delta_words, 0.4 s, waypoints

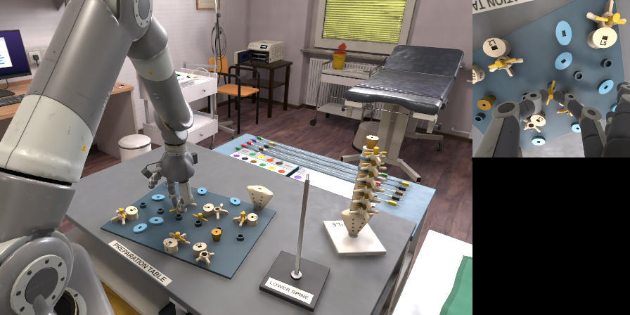R -167 558 843, -3 100 5, -60 -6 80, 7, tips 0 -17 175, 30 120 161, 0 13 178, -30 119 162. Base. Camera 1405, 0 43 90, 100 -1 0

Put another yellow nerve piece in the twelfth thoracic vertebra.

R right 44 up 34 near 81 ccw 4 close 7t500507498i500487509m500488495r500487508 B500500500
